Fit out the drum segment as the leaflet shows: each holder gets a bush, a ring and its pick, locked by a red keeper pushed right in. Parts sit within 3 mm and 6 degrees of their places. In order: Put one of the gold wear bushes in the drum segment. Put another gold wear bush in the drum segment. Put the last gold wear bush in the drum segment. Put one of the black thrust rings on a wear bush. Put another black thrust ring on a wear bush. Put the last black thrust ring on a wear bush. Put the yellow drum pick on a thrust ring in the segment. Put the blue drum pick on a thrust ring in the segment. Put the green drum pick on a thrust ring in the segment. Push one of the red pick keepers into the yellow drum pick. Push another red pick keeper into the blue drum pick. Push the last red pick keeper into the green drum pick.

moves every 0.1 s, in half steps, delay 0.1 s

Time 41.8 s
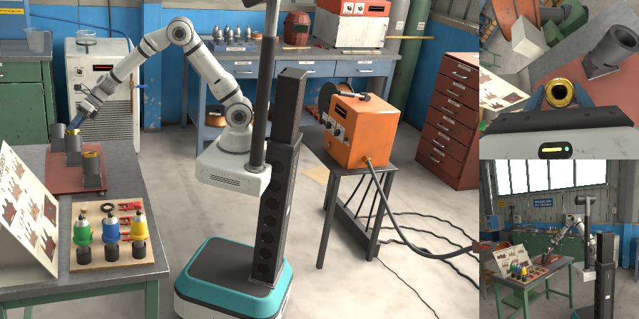C527 R347711699446571455492549587058e451610727

R502504496
hold
hold
R502502499499500498518
R500500500
R500498500
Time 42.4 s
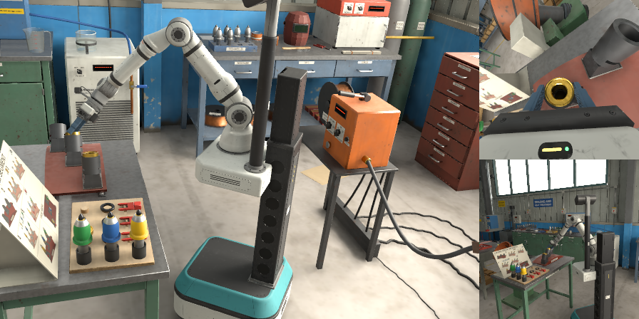C527 R348713698446571455492549587060e450610726

hold
hold
hold
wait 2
R503482510501500502500
R507462516502500503500
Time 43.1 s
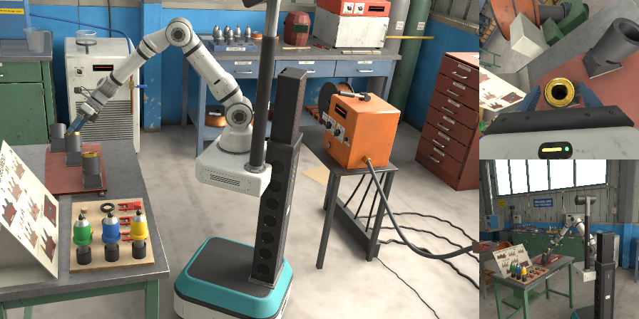C527 R348713698446571455492549587076e450610727

R517446497504500507500
R525442464507500512500
R530454426510496513500
R535470407511492510500
R535484398509490507500
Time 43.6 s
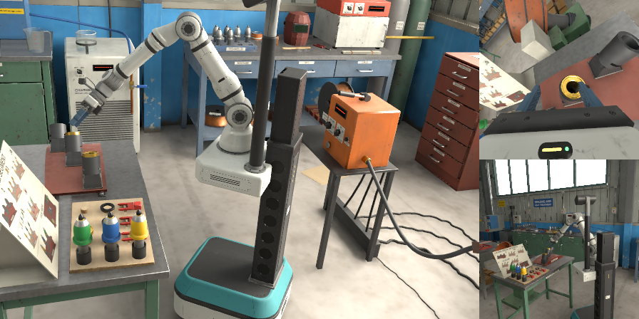C527 R354701690441569458487543589076e462602721

R535492395509488507500
R538496396509488507500
R540500395510488506500
R538506396510488506500
R538512396510488506500
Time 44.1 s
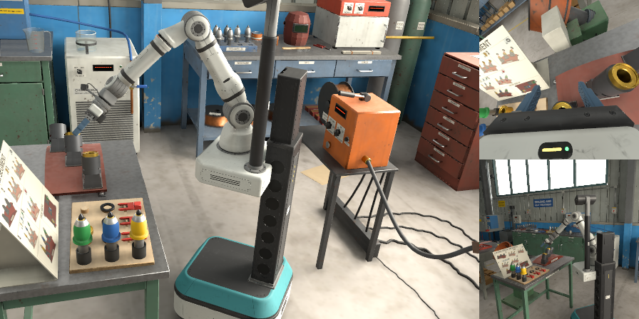C527 R362699666441569458477536591076e466601713

R536516397510488506500
R536516397509488504500
R536518397511488503500
R536522397511488503500
R536524397512490505500
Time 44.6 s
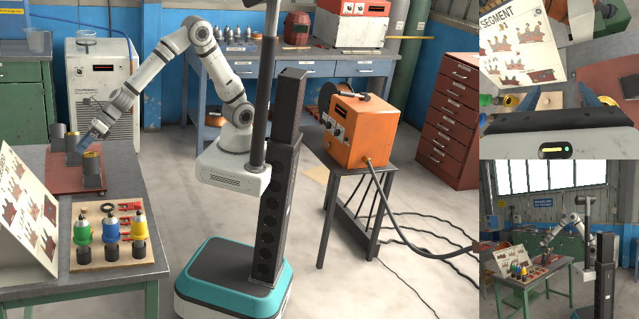C527 R372703639442570458466526590076e468603701

R536526400510490506500
R536526400509490504500
R536528400509490504500
R536530400509490504500
R536532400509492504500
